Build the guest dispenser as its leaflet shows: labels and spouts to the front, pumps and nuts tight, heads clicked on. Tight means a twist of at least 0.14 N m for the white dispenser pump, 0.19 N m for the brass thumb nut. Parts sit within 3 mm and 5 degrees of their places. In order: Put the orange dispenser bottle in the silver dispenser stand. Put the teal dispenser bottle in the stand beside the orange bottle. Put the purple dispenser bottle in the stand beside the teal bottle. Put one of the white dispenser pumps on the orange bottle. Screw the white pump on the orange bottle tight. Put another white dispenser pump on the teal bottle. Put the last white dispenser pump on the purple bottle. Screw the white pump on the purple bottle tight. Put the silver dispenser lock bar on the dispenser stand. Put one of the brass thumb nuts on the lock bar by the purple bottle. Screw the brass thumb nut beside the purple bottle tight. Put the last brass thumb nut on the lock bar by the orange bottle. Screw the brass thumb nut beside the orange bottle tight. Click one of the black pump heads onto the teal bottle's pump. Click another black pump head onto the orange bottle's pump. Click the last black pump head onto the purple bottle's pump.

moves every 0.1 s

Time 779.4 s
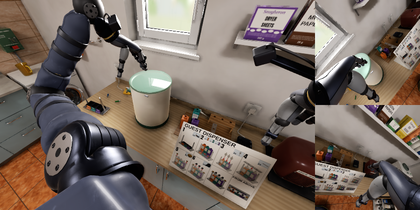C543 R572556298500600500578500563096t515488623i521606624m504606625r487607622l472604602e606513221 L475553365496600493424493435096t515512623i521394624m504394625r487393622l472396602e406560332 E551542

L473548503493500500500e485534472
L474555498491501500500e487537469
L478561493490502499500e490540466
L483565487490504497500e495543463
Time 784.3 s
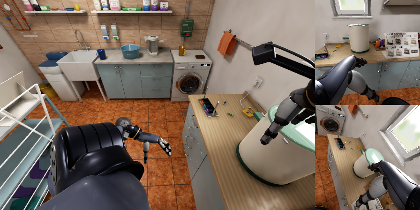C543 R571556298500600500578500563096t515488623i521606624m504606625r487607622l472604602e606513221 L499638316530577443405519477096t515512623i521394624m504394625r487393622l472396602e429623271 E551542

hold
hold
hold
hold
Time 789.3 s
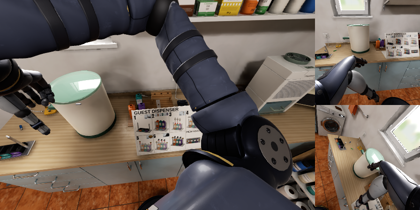C547 R427554298500600500431500572096t515488623i523606624m506606625r490542586l477543590e500512339 L416636225554577534532519407096t515512623i521394624m504394625r487393622l472396602e467621158 E456547

Rr502494474l503487462
Rr500499492l501500483
Rr500500495l501500494
R501504504t500507501i500489501m500492500l500500496 L502502504499501501500e499499497
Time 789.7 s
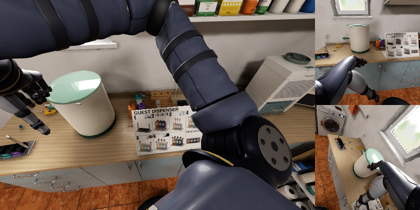C547 R427554298500600500431500572096t515488623i524605625m506606625r490540568l479539561e500512339 L416636225554577534532519407096t515512623i521394624m504394625r487393622l472396602e467621158 E456547

R502511513500502500500t500512501i500485501m500488500 L507506512498503503500e496496492
R503520524500504499500t500512501i500487500m500488500l500500499 L512510521497506506500e495497493
R505529535500505499500t500512500i500489500m500488500 L517514529496509508500
R506536543499506499500t500513500i500488500m500488500 L521518537495511510500
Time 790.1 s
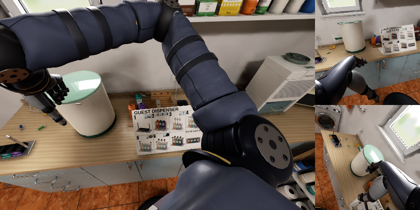C547 R429562308501600500434501575073t515502624i524588625m506592625r490540566l479539560e504517345 L421641233550582526522517404096t515512623i521394624m504394625r487393622l472396602e465621157 E456547

R508541549499507499500t500513500i500488500m500488500 L525521543495512512500
R510543552500507499500t500512500i500488500m500488500 L525521543496512512500
R510543552500508499500t500511500i500495500m500489500e526525516 L522518538497511511500e489507514
R511543552500508500500t500503500i500496500m500495500e525523513 L518515530498509509500e485504508
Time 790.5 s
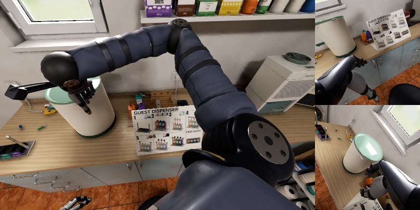C547 R433583333503600498444503583041t515519624i524574625m506575625r490540566l479539560e514529352 L431651252538592511499512401096t515512623i521394624m504394625r487393622l472396602e461625163 E456547

R511543551500508500500t500502500m500496500 L513512521498507507500
R511543551500508500500 L508508513499504504500
R512543551501507500500t501512498i499494499m500493498r500501498l500500498 L504503506500502502500
R513543552501507500500t500503500i500498500m500498500r500501500l501500500e517522505
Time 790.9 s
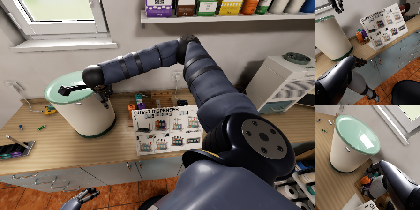C547 R438603355504600498454504589030t516524624i523570625m506570624r490540565l479539559e524540356 L435654257533594507493510401096t515512623i521394624m504394625r487393622l472396602e458626166 E456547

R514544551501508501500i500501500m500501500e517521504
R515544550501507501500r500500501l500500501e515521503
R515544549501507501500e511520501 Le501501500
R515544549501507502500t500499500e506521500
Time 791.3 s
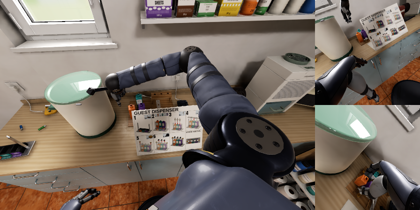C547 R444620375503600498463503593035t515522624i523572625m506572625r490540566l479539560e530550358 L434654257533594507493510401096t515512623i521394624m504394625r487393622l472396602e458626166 E456547

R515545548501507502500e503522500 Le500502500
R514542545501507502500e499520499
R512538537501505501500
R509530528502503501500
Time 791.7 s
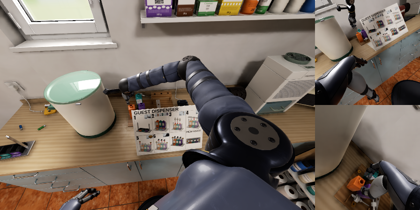C547 R450638394501600499471502596036t515522624i523572625m506572625r490540566l479539560e531558357 L434654257533594507493510401096t515512623i521394624m504394625r487393622l472396602e458626166 E456547

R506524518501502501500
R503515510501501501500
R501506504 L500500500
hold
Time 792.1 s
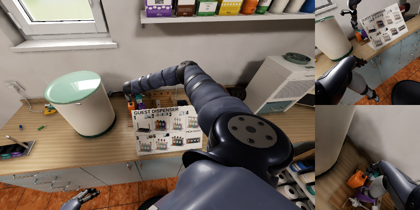C547 R452646400500600500473500596036t515522624i523572625m506572625r490540566l479539560e530562357 L434654257533594507493510401096t515512623i521394624m504394625r487393622l472396602e458626166 E456547

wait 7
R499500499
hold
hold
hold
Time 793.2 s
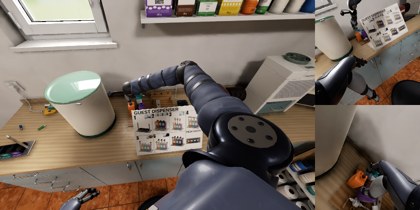C547 R452646400500600500473500596036t515522624i523572625m506572625r490540566l479539560e529563357 L434654257533594507493510401096t515512623i521394624m504394625r487393622l472396602e458626166 E456547

R498503505
R497508511
R496514515
R496517517
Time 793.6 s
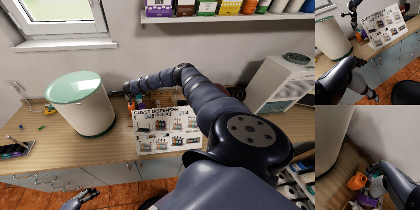C547 R451649404500600500473500596036t515522624i523572625m506572625r490540566l479539560e526565356 L434654257533594507493510401096t515512623i521394624m504394625r487393622l472396602e458626166 E456547

R496518511
R499516504e490507497
R500509501
R500502500
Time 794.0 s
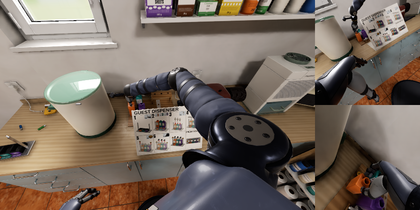C547 R450656407500600500473500596036t515522624i523572625m506572625r490540566l479539560e522568354 L434654257533594507493510401096t515512623i521394624m504394625r487393622l472396602e458626166 E456547

hold
hold
hold
Rt500504500i500496500m500496500
Rt500512500i500488500m500489500
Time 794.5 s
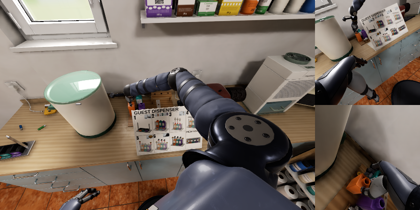C547 R450656407500600500473500596034t515522624i523571625m506571625r490540566l479539560e522568354 L434654257533594507493510401096t515512623i521394624m504394625r487393622l472396602e458626166 E456547

Rt500509500i500491500m500492500
Rt500505499i500498499m500498499r500500499l500500499
Rt501510497i499497499m500496498r500500497l500500498
Rt501517495i499494498m500493497l501500497
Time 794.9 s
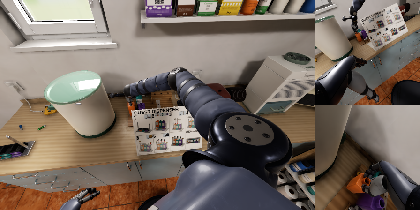C547 R450656407500600500473500596019t515530624i523564625m506565625r490540565l478539559e522568354 L434654257533594507493510401096t515512623i521394624m504394625r487393622l472396602e458626166 E456547

Rt501515495i499493498r500500497
Ri499492498m500492498r500500497l501501497
Rt501514496m500491497r500500497
Rr500500497l500500498
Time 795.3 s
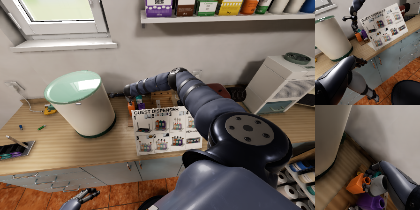C547 R450656407500600500473500596017t515532624i523563625m506564625r490540561l479540555e522568354 L434654257533594507493510401096t515512623i521394624m504394625r487393622l472396602e458626166 E456547

Rr500500497l500500498
R500498500
R500487500r500501497l500501498
R500474500500499500500
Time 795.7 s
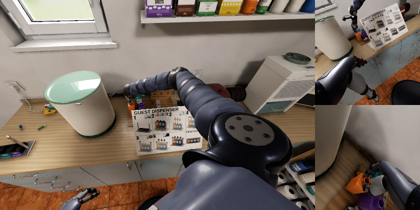C547 R450655407500600500473500596017t515531624i523563625m506564625r490540559l479540553e523567355 L434654257533594507493510401096t515512623i521394624m504394625r487393622l472396602e458626166 E456547

R501460499500497500500
R502450497500494500500r499501499l500501499
R502440495500491500500e524467506
R503435493499489500500e526464504
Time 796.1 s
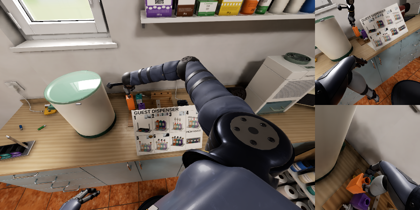C547 R450636406500600501467499594017t515531624i523563625m506564625r490542557l478541552e531556357 L434654257533594507493510401096t515512623i521394624m504394625r487393622l472396602e458626166 E456547

R506433489499485500500r500502499e530468502 Le500500500
R509434486499481500500e534472499
R513436483499477500500e538476496
R517440479500474500500e539482494
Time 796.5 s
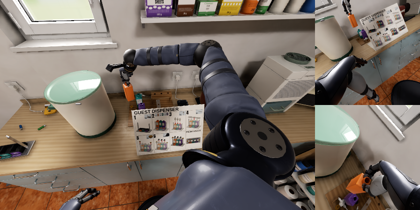C547 R454604400500600500441500581017t515531624i523563625m506564625r490543556l478542551e546544357 L434654257533594507493510401096t515512623i521394624m504394625r487393622l472396602e458626166 E456547

R521450477500472500500e539487492
R524460477499470499500
R527470478499469500500
R529478478499469500500
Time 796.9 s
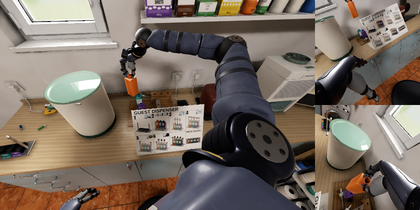C547 R464586390500600501412499548017t515531624i523563625m506564625r490543556l478542551e562541354 L434654257533594507493510401096t515512623i521394624m504394625r487393622l472396602e458626166 E456547

R531485478499469500500
R533491477499469500500
R536496477499467500500
R539499477499466499500
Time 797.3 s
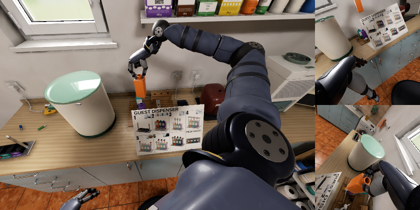C547 R479581380499600501400499502017t515531624i523563625m506564625r490543556l478542551e574544349 L434654257533594507493510401096t515512623i521394624m504394625r487393622l472396602e458626166 E456547

R542502476499464499500
R544504476499462500500
R546504477498461500500
R545502478498462499500
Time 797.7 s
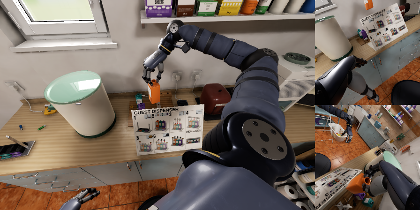C547 R496582371499600501411500455017t515531624i523563625m506564625r490543556l478542551e583546344 L434654257533594507493510401096t515512623i521394624m504394625r487393622l472396602e458626166 E456547

R538499481498467499500
R531497484499473499500
R523496489499481499500
R516495492499488499500
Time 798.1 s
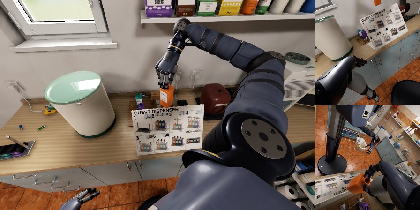C547 R512581363500600500442500419017t515531624i523563625m506564625r490543556l478542551e586547341 L434654257533594507493510401096t515512623i521394624m504394625r487393622l472396602e458626166 E456547

R508497496
hold
R500500500499500500500
R499500500
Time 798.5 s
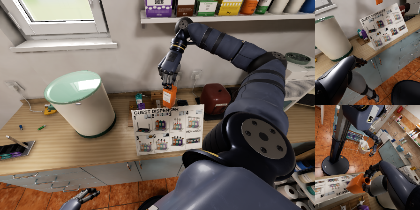C547 R514580361500600499446499416017t515531624i523563625m506564625r490543556l478542551e587547341 L434654257533594507493510401096t515512623i521394624m504394625r487393622l472396602e458626166 E456547

hold
B500500501
B500500506
B500500515
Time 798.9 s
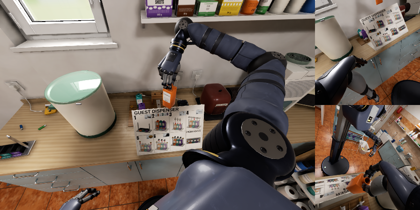C547 R514580362500600499446499416017t515531624i523563625m506564625r490543556l478542551e587547341 L434654257533594507493510401096t515512623i521394624m504394625r487393622l472396602e458626166 E456547

B500500526
B500500536
L499500499 B500500545
R498500500 B500500554
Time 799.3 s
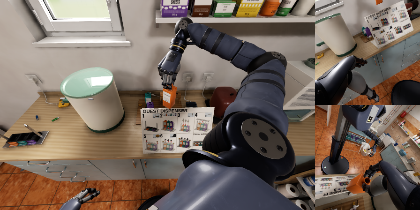C547 R514580362500600498446499416017t515531624i523563625m506564625r490543556l478542551e587547341 L434654257533594507493510401096t515512623i521394624m504394625r487393622l472396602e458626166 E456547

B500500561
R499499499 B500500567
R499499499 L499500499 B500500572
B500500576
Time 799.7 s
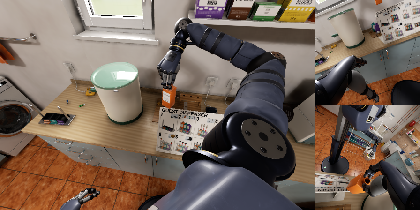C547 R514580362500600498446499416017t515531624i523563625m506564625r490543556l478542551e586547341 L434654257533594507493510401096t515512623i521394624m504394625r487393622l472396602e458626166 E456547

L500500499500499500500 B500500578
B500500579
L500500500 B500500579
B500500577
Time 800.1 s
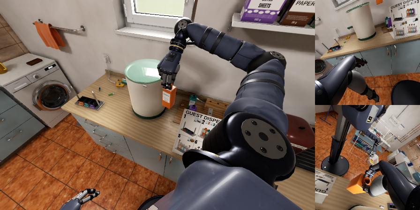C547 R514580362500600498446499416017t515531624i523563625m506564625r490543556l478542551e586547341 L434654256533594507494510401096t515512623i521394624m504394625r487393622l472396602e459626166 E456547

B500500573
B500500567
B500500561
B500500554
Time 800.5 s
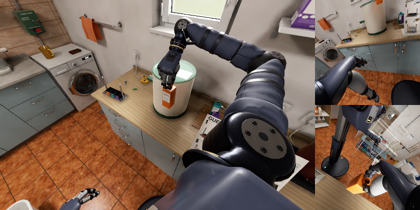C547 R514580362500600498446499416017t515531624i523563625m506564625r490543556l478542551e587547341 L434654257533594507494510401096t515512623i521394624m504394625r487393622l472396602e459626166 E456547

B500500546
R501500500 B500500536
B500500526
R502500500 B500500516
